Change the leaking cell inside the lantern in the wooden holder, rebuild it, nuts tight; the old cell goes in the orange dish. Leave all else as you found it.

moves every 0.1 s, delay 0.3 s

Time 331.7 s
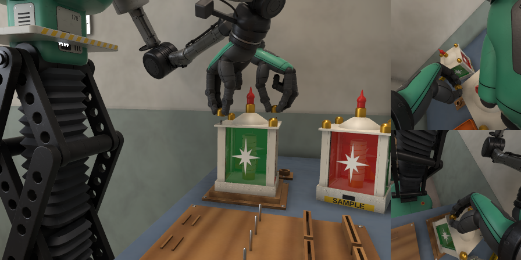C507 R513510407500600500458500591009t515532624i524557625m507557625r490543556l478542551e456456345 L543511425500600500411500545009t516467624i523444625m506443625r490457556l478458551e473477504

hold
R499500500 L500500500
R500501501 L501501501
R500503502e502498500 L502502501
R501503502 L502503501
R501503501 L501503501
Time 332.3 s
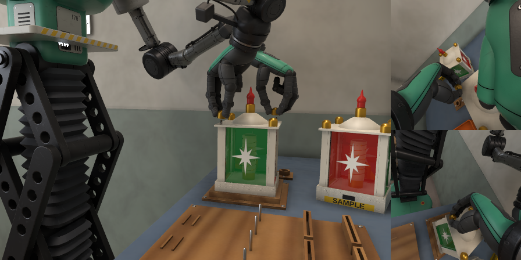C507 R513511407500600500458500591009t515532624i524557625m507557625r490543556l478542551e456456345 L544512425500600500411500545009t516467624i523444625m506443625r490457556l478458551e472477504

R500503501 L500504500
R499504500 L500504500t499488496i500504499
R500506500 L499505500
R500506500 L500506500
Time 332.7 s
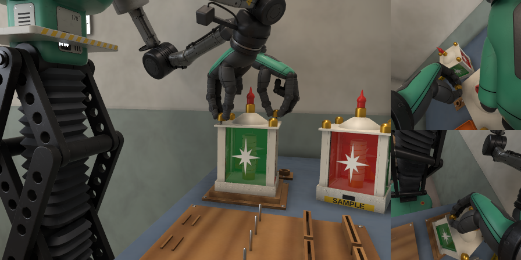C507 R513512408500600500458500591009t515532624i524557625m507556625r490543556l478542551e456456345 L544513426500600500411500545009t516467624i523444625m506443625r490457556l478458551e472477504

R500504500 L500505500
hold
hold
R501500500 L500500500
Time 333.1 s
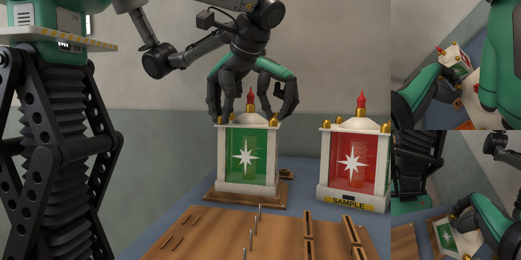C507 R513514408500600501457500591009t516533624i524557625m507556625r490543556l478542551e456457346 L544515425501600500411501545008t516467624i524443625m506443625r490457556l478458551e472478504

hold
hold
hold
hold
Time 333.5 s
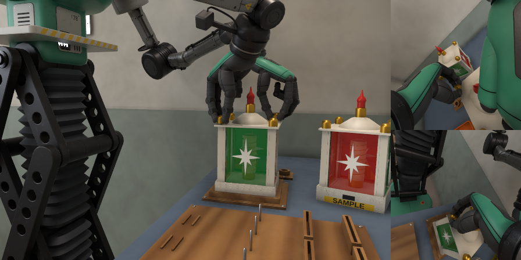C507 R513513408500600500457500591009t516533624i524557625m507556625r490543556l478542551e456457346 L544515425501600500411501545008t516467624i524444625m506443625r490457556l478458551e472478504

hold
L500501501t499493498i499502499m500506497
L500503501
Lt499492498
Lt499490497i499504499m499507497
L500503501t500489497
Lt500488497i499505499m499508497
hold
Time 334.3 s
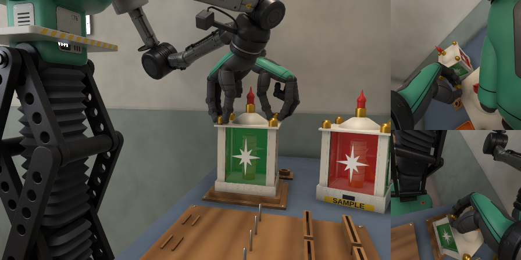C507 R513513408500600500458500591009t516533624i524557625m507556625r490543556l478542551e456457346 L544515425501600500411501545009t515467624i524443625m506443625r490457556l478458551e472478504

R500501500500511500500 L500503501501511500500m500507497
R500501499499534501500 L500502501501534501500
R500501499499553501500 L500502501501553501500
R499501499500560501500 L500501502501560501500
R499501499501560500500e458515480 L500501502500560501500e532477500
R499501499501559500500e460522494 L501502502500559501500
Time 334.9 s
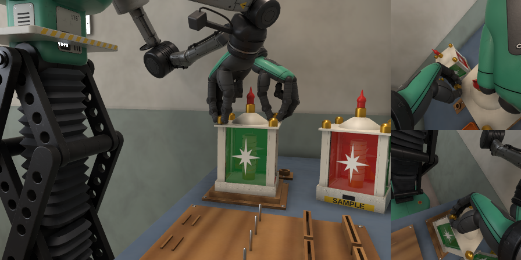C507 R513514408500600500476500597009t515533624i524557625m507556625r490543556l478542551e452458343 L544515425500600501421500562008t516466624i524444625m505443625r490457556l478458551e475475508

R498501500500559500500t501513496m499490495 L501502501499559501500
R498502500500560500500 L501502501500561500500
R499502500500562501500 L500502501500563500500t498490496i498506497
R499502500500563501500 L500502501500564501500
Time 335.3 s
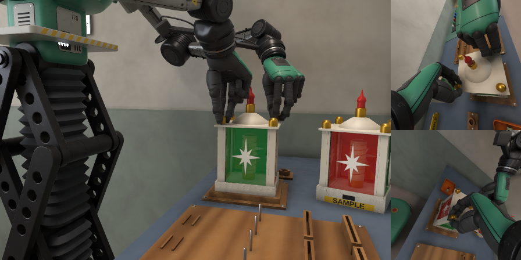C507 R513514408500600500555500584009t515533624i524557625m507556625r490543556l478542551e436464335 L544515426500600501492499600008t516466624i524443626m505443625r490457556l478458551e488466509

R499501500499558500500 L500501501500558501500
R499501500499537500500 L501501502501537501500
R499501500499516500500t501509497i499497499m499493497 L501501501501515500500t499492498i499504499m500505499
Rt500503499i500499499m500498499 Lt500498500i500501500m500501500
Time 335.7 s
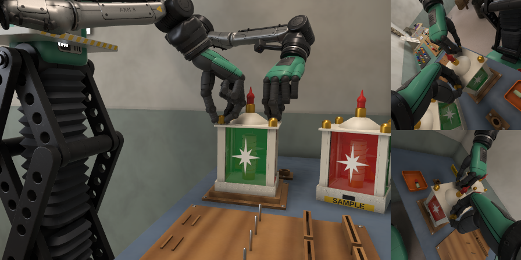C507 R513514407500600500599500514009t515533624i524557625m506556625r490543556l478542551e427476346 L544516426500600500570500572008t516466623i524443625m505443624r490457556l478458551e501458492

R500501500500495501500t500499500i500501500m500501500 L500501501499495500500t500501500i500499500m500499500
R501501500503473504500i500501500m501502500 L500501502496473500500t500501500i500499500
R501500500505451506500t500498500i500502500m500502500 L500501502493451500500t500502500i500498500m500498500
R501498500504439505500t500498500i500502500m500503500 L500500502494439500500t500502500i500497500m500498500
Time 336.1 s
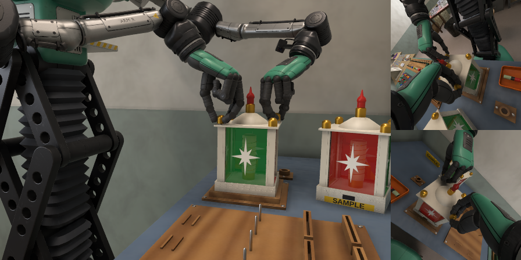C507 R513514407501600500598499481009t515533624i524558625m506556625r490543556l478542551e426480355 L545515426500600500589500545009t516467624i524443625m505442625r490457556l478458551e504453482

R500498501502437502500t500496500i500504500m500505500 L500499501496437499500m500498499
R501498501501440500500t500498500 L500499500498438499500t500500499i500497500
R501498500501442500500m500503500 L500499499499440499500t500499500i500498500
R502498501502442500500t500501500m500501500 L500499498499442499500i500498500m500501499
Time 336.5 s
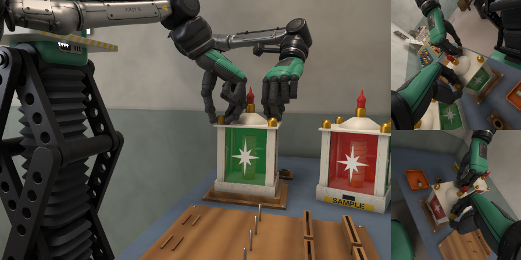C507 R513514407493600501593506536015t515530624i525561625m506559625r490543556l478542551e429474343 L544516426501600495552504585014t516469624i524442625m505439625r490457556l478458551e496462499

R502498501502442500500t500502500i499499500m500501501r500497509l501498508 L500499498499443499500t499501501i500496501m501499501r500502505l500502504
R501499501503441498500t500505500i499495500m500496501r500497510l501497509 L501499498499442502500t499497501i500498501m501503501r500503510l501503509
R499500500506440496500 L501500498499440506500t500501501i500498501e472529466
R499500500507455496500t500504500i500495500m500495500 L501500499499454505500t502500500m500505500
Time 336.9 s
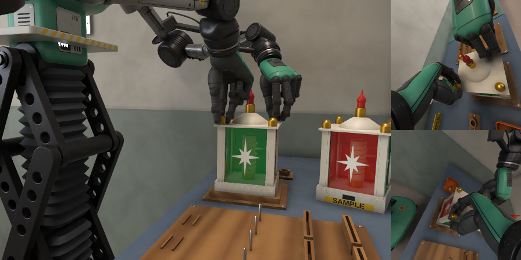C507 R513514407493600495537507593020t515528624i525563625m506563625r490543556l478542551e442464339 L544516426506600498472503596016t516469624i524439625m505438624r490457556l478458551e482468514

R500499499504478498500t500501500i500499500m500499500 Lt505493498i500503499m500502499l500499501
R500500499501511500500t501507498i499497498m500498498r500501499l500501499 L498500497500511501500t506487497i499506498m500503498r500500498l500499498
R500500499499541500500t501512496i499494497m500496497r500500497l501500497 L498500497501541501500t507482496i499508498m500504498r500500497l501500497
R499500499500558500500t501514495i499493497m500495497l501500497 L499500498501557501500l501500497
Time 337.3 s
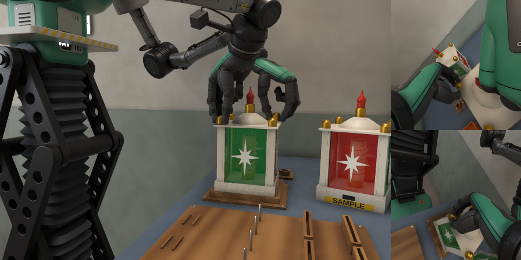C507 R513514408500600499462501593013t515532624i524560626m506559626r490540566l479539559e454459347 L545516426501600500413500550017t509471624i524436626m506441625r490460566l479462560e472477505

R499499500500561500500i499493498r500500497l501500497 L498500499500561501500r500500497l501499497
R498499500501560500500t503511497i498492498r500500497l501500497 L496501498499561502500r500500497l501499497e531480495
R499499501500559499500t504511497m500499500e464519496 L494501498500561502500t503492497e530485480
R500499500500557499500t503511497m500499500r500500497l500500498 L492503499500559502500r500500497l500500498
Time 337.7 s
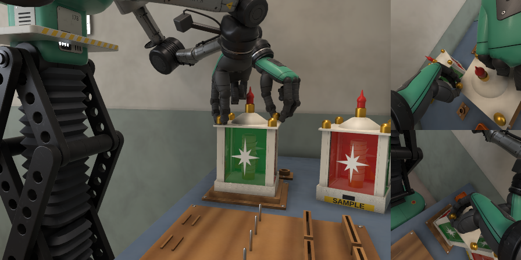C507 R513514407500600499503501600008t513535623i524559625m506556623r490540563l479539557e445463340 L546516426500600502440499580006t512462623i523435626m506445623r490460563l479461557e479472510

R502499500500537499500l500500498 L491504501501540502500t501496499i501509498m500502500l500500498
R501499501500515499500t501513496m500498500r500501497l500501498 Lr500499497l500500498
R500500503 Lm500502499l500499498
Ri500498500l500501499 Lt500496499m500503499
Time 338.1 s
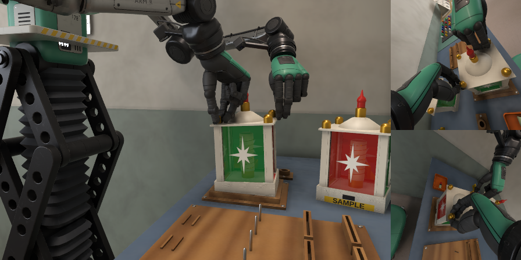C507 R513514407499600500575501566006t515535624i524557625m506554623r490540560l479539554e431469338 L546514425501600500517500599000t516455621i522441624m506445623r490460560l479460554e492464504

Rm500498500r499501499l500501499 Lt499509503i501499501m500496502r500501506l500501505
Rt500493503i501504502m500505503r500500509l500499507 Li502497502m500496502
Rt499493503r500499506l500499506
R500500500i501505501m500506502l500499504 L500500500500500500500r500500502
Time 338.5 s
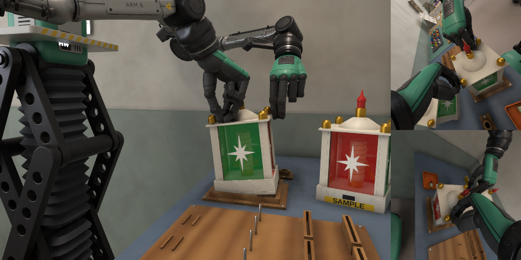C507 R513514408500600500583500555000t516543621i523553624m506552622r490541557l479540552e429471339 L545515426500600500531500595000t516455621i523445624m506446623r490459557l479459552e494463502

Rm500506503r500500502l500500502 Li502497501r500500502l500500502
Ri500503501m500506503 Lr500500502
Ri500502501m500506503 Li501497501
Rm501507503r500500501l500500501 L497500500r500500501l501500501
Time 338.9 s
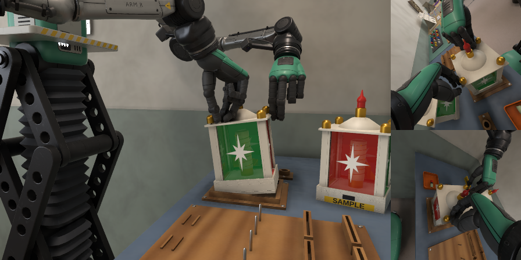C507 R513514408500600500583500556003t515537624i524555625m506554624r490540563l479539558e429471340 L546515426500600500530499595005t515463624i523444625m506443625r490460563l478461557e494463502

R499501499500503500500 L497500500500504500500
R499502499500519500500 L494501500500520501500
R498504499500537500500m501506503 L492502500501539501500
R499505498500551501500i500499500 L492503500501554501500
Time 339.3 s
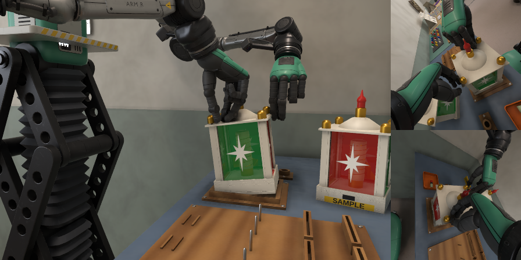C507 R513514408500600500583500556005t515536624i524558626m506556624r490540565l478539559e429471340 L546515426501600500530500595006t515464624i524443626m506443625r490460565l479461559e494463502

R500505497500555501500m500506503 L494503502501558501500
R500505497499539501500i500502500m500507503 L496504504501540501500i502495501
R499506497499518501500t500497500i500506500m500510503 L497505505501518501500t500503500i503489502m500497500
R499506498t500493500i501512500m500515503 Lt500508500i503481502m500493500
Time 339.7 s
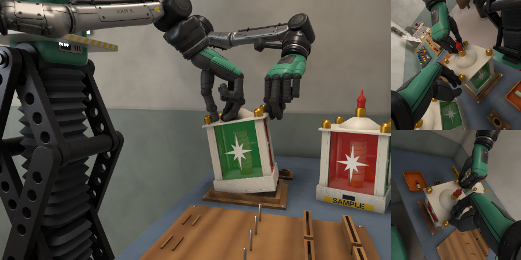C507 R513513408500600501599499516005t515536624i524556625m507557624r490540566l478539559e425477348 L545514425501600499568500573005t515464624i523445625m506443625r490460566l479461559e500458492

R499505499499497501500i501513501m500516503 L496505504501498500500t500507500i503479502m500492500
R500504499501476504500t500493501i501514502m500517504 L495505504497477500500i504477503m500492501
R501504498504453506500t500492501i501513503m500516505e512479459 L495506503493454501500i504476504m500493501
R501504499504440506500t499491501i501512503m500516505 L495505502494440500500i504474505m500497501
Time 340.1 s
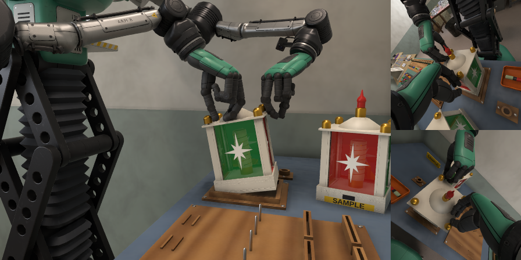C507 R513513408501600501598499482008t515535624i523557624m506558624r490540566l478539559e424482357 L545514425500600499589501546007t515466624i522447623m506441625r490460566l479461559e504453482

R500504502502437503500t500498500i502511502 L494504500497438500500i504474505m500501500
R500505504501438501500t500501500i502511502m501517506 L494503500499440500500i504480502m500503500
R501505503501441501500t500502500i502508502 L496501500498442500500i503489501
R499505505501442501500m501516505 L497500499498443499500i502497500
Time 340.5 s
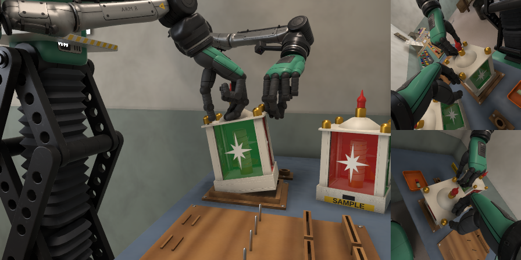C507 R512513407494600502594505533020t515527625i522563624m506562623r490540566l478539559e428475344 L545514426502600494554504584021t515471624i523437624m506432625r490460566l479461559e496462498

R499504505501441501500t500502500i500498500m502513504 L498499498499443499500t502495499i499502499m500501499
R499503502502440499500t500506500i499491499m501496500 L498499498499442502500t503489497i497510498m500504498r500499498l500500499
R498502500505438497500t500505500i499485499m501487498 L500499498499439506500t502488497i497511498r500500497l500500497
R498502499506452497500t500505500i500492499m500490498 L500499498499452506500t503489497i498509499m500505498
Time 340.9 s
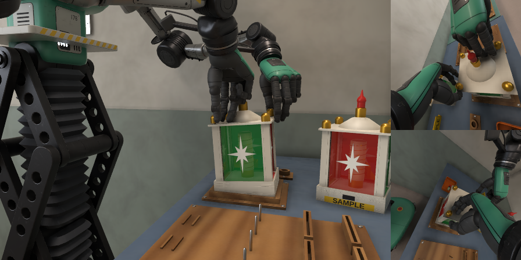C507 R513513407494600497539505592028t515528625i524574627m506569626r490540566l478539559e440465339 L544516426506600498474504597032t513473625i526417627m506435625r490460566l479461559e482468513

R499500499504475499500t500500499i500493500m500493499 L500499496499475503500t505489498m500504499r500500497l501500497
Rt500504498i500498499m500499499 Lt507489498i500503500r500500497l501499498
R500500500t500509497i499496498m500498498r500500499l501500499 L499499497500499500500t507489497i500503499m500503499r500500497l500499498
Rt501514496i499495498m500496498r500500497l501500497 Lt507489497i500503499m500503499r500500497l500500498
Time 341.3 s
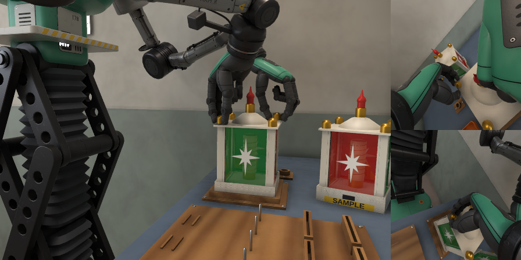C507 R513514408500600499463501593015t515531625i524561626m507562626r490540566l478539560e453460347 L544516426500600500414500552019t509468623i523429625m506438624r490460563l479461557e471478506

Rt501515496 Li500503500l500500498
R500500499i499495498r500500497l501500497 L500500499500500500500t507491498m500502500r500499498l500499498
Ri499494498m499498499r500500497l501501497 Lr499499498l500499498
L499499499t507492498i500503499m500502500
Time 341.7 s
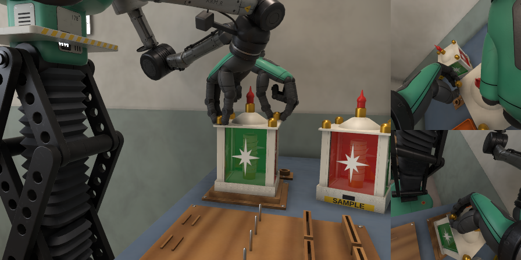C507 R513514407500600500457500590011t515532624i524559625m506558624r490540565l479539558e454460348 L544516426500600501411500546010t509463622i523432624m506442623r491460560l479460554e471478504

Rr500500497l500500498 Lt507492498i500504499r499499499l500499499
Ri499493498r499500497l500500498 Lm500502500l500499499
Rl500500498 Lr500498499
R499499500t501507498i499495499m500499500r500501498l500501498 L499499497t507493498
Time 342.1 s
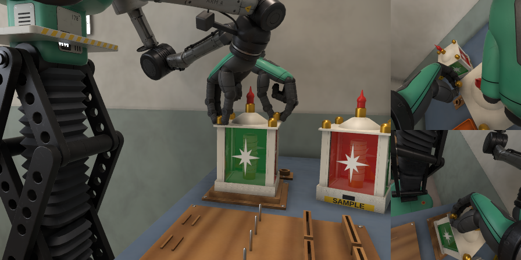C507 R513514407500600500457500590009t515534624i524560625m506557624r491540560l480540554e454460348 L544516427500600501411500546005t509459622i524433624m506445622r490459557l479459552e471478504

R499498501 L500498494499499500500t507492498i499504499m500502500
R500498501500509500500l500501499 L500498493499508500500
R500499501500531500500t501510497i499495498r499501499 L499499493499532500500i499504500
R499499500500551500500t501512496m500499499l500501499 L499499495500552501500m500502499
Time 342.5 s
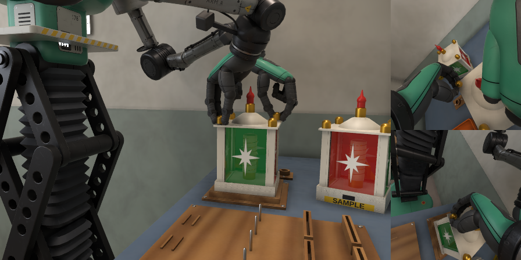C507 R513514407500600500457500590010t515534624i524560625m506557624r490540557l479540552e454460348 L544516427500600501411500546004t509459622i524433624m506446623r490458556l478458551e471478504

R499499500500560500500t501514496i499495498m500499499r499501499 L498499497500560501500t507490497i500504499
R499499501501561499500t503514496r500502499 L497499497500561501500t506490497e533477502
R499499501501561499500t504514496i498494498m500498500 L496500497499562501500i501507498
R499499500501560499500i498492498 L494501497499562502500
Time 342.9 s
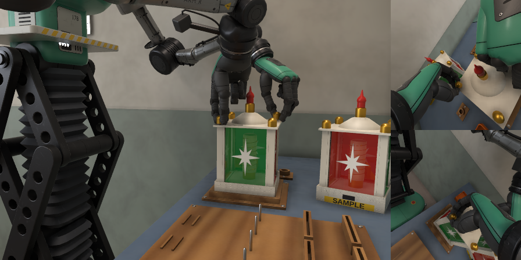C507 R513514407499600499504501600009t513533624i524559625m506556623r490541556l478541551e446463342 L545515426500600501442499581004t511459622i523433625m506447623r490457556l478458551e477473509

R501499500500561499500t502513496 L492502497500564502500i501506499
R502499500500563499500 L491504499501565502500
R501500501500564499500t502511496m500499499 L494506503501565501500
R500500501499559500500t501506498m500499500 L495506505501559501500
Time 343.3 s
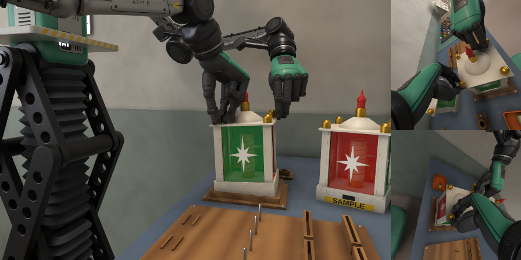C507 R512514407499600500577501564005t515536624i523557625m506554623r490543556l478542551e431469338 L546514425501600500521500598000t515455622i521436624m506447623r490457556l478458551e491465506

R500501500499538500500 L496502505501538501500m499503499
L496504505502517501500
Rt500493503i502506503m501504503r500498507l501498507
Ri502507503 Lt500497499m500502500r500499499
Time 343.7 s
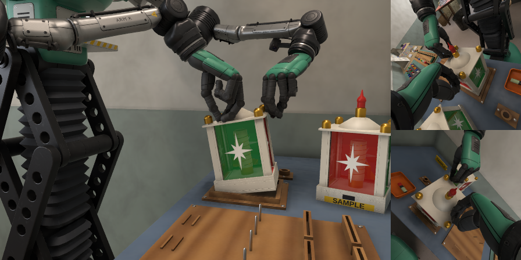C507 R512514408500600501599500487000t515544621i522552623m505553623r490543556l478542551e423481354 L545514424501600498586500552000t516454621i521443622m506446623r490457556l478458551e503455486

R500500501500500500500i502508503 L500500501500500500500t500505502i502491503m501498502l500499499
R500500501i502509503m500505502r500500502 Lr500500501l500500501
Ri502509503r500500502l500500502 L499500501i502492502r500501503l501501502
Ri501508502m500504501r500500502 Li502494502m500499500l501502503
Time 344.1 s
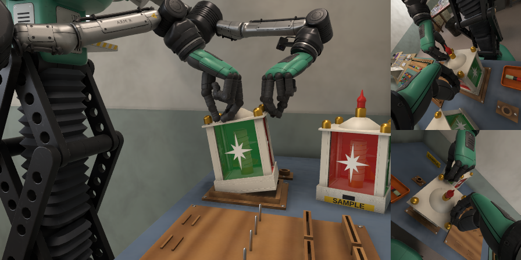C507 R512514407501600501598500482000t515538624i523552624m506554624r490541562l479540557e423482358 L545514424500600499589500546000t516455622i521444622m506447623r490457556l478458551e504453482

Rr500500502 Lr500501503
Lt500499499i501495501m500500499l500501502
R500505499499500501500r500499501 L496504503t499505501i501502502m500498501r500501504l500501504
R501507498498500501500t500499500r500499501 L494507505501502500500
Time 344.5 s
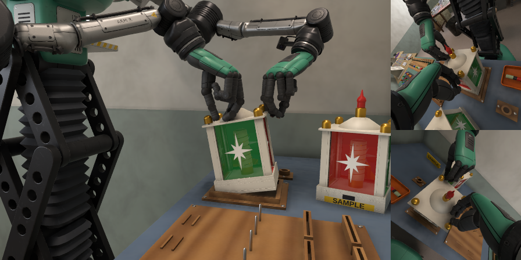C507 R512513408501600501598499482005t515537624i524557625m506558625r490541564l479539559e423482358 L546514425500600499588500547001t516459623i522442623m506445625r490458558l479459553e504453482

R500508498 L494507506i502501502m500498501
Rm501501501 L495506505501502501500i502495503r500500502l500500502
Li503492503r500500502
Li504490504m500497501r500500502l500500502
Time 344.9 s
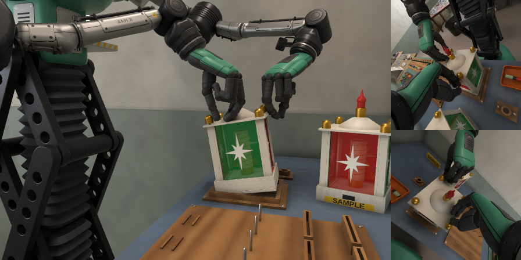C507 R513513408501600501598499482006t515537624i524557625m506558625r490540566l479540559e423482358 L545514425501600499589500546001t515463624i522450623m506444625r490459563l478461557e504453482

L497505504i504489503m500496501r500500502
R499505499i501507502 L498504502500501500500i504488503r500501501l501500501
R499503499500500500500m500502502 L498503501i504487503m501496501r500501501
R500500499 L498502500i504485504
R501497499 L498501500i504484504m501497501
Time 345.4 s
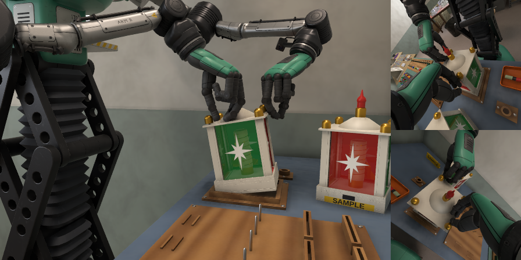C507 R513513407501600501598499482006t515536624i524557625m507557625r490540566l479540559e423482358 L545514425500600499589500546001t515464624i523450624m506444625r490459565l478461559e504453482

R502493499 L498501500i504484504m500498501
R501490500i501503501m499500500 L498502499i503484503m500501500
R500488500i500501501m499499499
R500487500t500499500i499497499m500500499 L497503499i502487502m500502499
